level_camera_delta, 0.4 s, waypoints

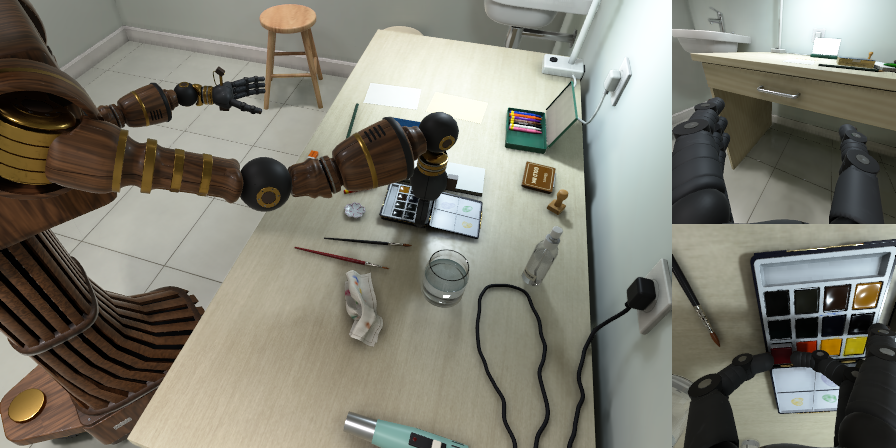R 192 754 705, 0 100 0, 29 0 96, 17, tips 0 -20 129, 23 94 136, 0 14 131, -23 92 138. L -258 809 1289, 100 8 4, 4 1 -100, 126, tips 0 76 145, 23 -74 147, 0 -74 147, -23 -74 147. Camera 1599, -1 74 67, 100 1 0

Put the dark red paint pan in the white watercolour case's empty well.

R500502497498500500485t500503499i500500500m500497499r500504496 L500500500
